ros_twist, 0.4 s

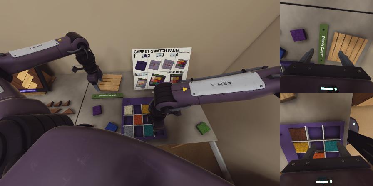R 305 17 903, 1 0 -100, -88 -47 -1, 71. L 410 445 941, 0 0 -100, 90 44 0, 85. Base. Head 22 55. Camera 122 31 1434, 54 21 -82, 37 -93 0

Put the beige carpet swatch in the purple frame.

right_twist: {linear: {x: 0.194, y: -0.101, z: 0.035}, angular: {x: 0.00, y: 0.01, z: 0.13}}
right_gripper: {position: 0.085}
left_twist: {linear: {x: 0.000, y: 0.000, z: 0.000}, angular: {x: 0.00, y: 0.00, z: 0.00}}
left_gripper: {position: 0.085}
cmd_vel: {linear: {x: 0.000, y: 0.000}, angular: {z: 0.000}}
head: {pan: 0.00, tilt: 0.00}
